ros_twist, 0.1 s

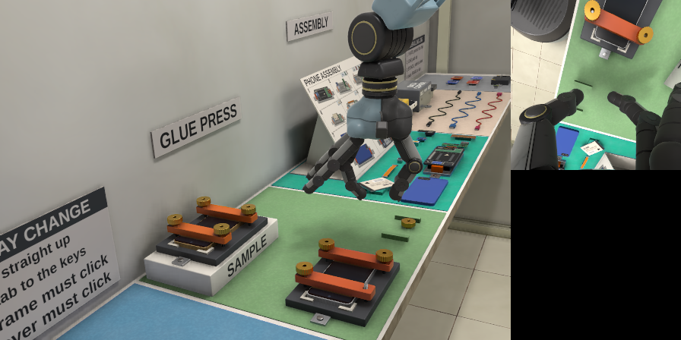R 613 -36 955, 0 1 -100, 79 61 1, 40, tips 0 -33 176, 30 123 158, 0 30 178, -30 125 156. Base. Camera 33 704 1334, 74 -58 -34, -64 -77 -7

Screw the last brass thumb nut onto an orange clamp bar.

twist: {linear: {x: 0.004, y: -0.254, z: -0.072}, angular: {x: 0.02, y: 0.08, z: -0.35}}
gripper: {position: 0.040}
thumb: {thumb_x: 0.000, thumb_y: 0.000, thumb_z: 0.000}
index: {index_x: 0.000, index_y: 0.000, index_z: 0.000}
middle: {middle_x: 0.000, middle_y: 0.000, middle_z: 0.000}
ring: {ring_x: 0.000, ring_y: 0.000, ring_z: 0.000}
cmd_vel: {linear: {x: 0.000, y: 0.000}, angular: {z: 0.00}}
